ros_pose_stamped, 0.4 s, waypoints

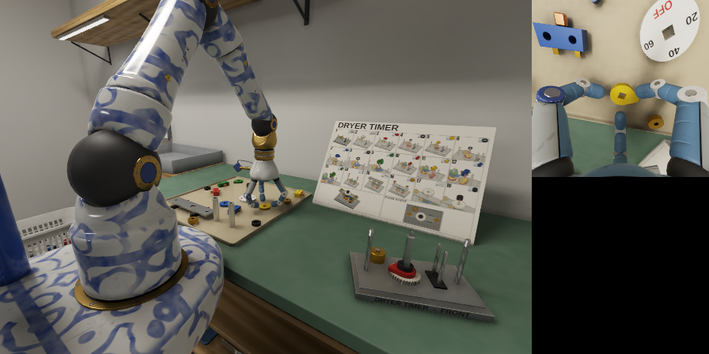R 485 45 16, 0 0 -100, 96 -27 0, 45, tips 0 -31 132, 26 16 132, -27 15 132. Base. Camera -95 -360 320, 79 54 -29, 57 -82 0
pose: {position: {x: 0.4852, y: 0.0450, z: 0.0163}, orientation: {x: -0.796, y: -0.606, z: 0.000, w: 0.001}}
gripper: {position: 0.0455}
thumb: {thumb_x: 0.0000, thumb_y: -0.0307, thumb_z: 0.1319}
index: {index_x: 0.0265, index_y: 0.0156, index_z: 0.1324}
middle: {middle_x: -0.0267, middle_y: 0.0155, middle_z: 0.1323}
base: {forward: 0.0000, left: 0.0000, turn_left: 0.000}

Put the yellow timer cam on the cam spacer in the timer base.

pose: {position: {x: 0.4846, y: 0.0464, z: -0.0012}, orientation: {x: -0.795, y: -0.606, z: -0.001, w: 0.001}}
gripper: {position: 0.0457}
thumb: {thumb_x: 0.0000, thumb_y: -0.0306, thumb_z: 0.1319}
index: {index_x: 0.0265, index_y: 0.0157, index_z: 0.1323}
middle: {middle_x: -0.0267, middle_y: 0.0156, middle_z: 0.1322}
base: {forward: 0.0001, left: -0.0001, turn_left: 0.000}
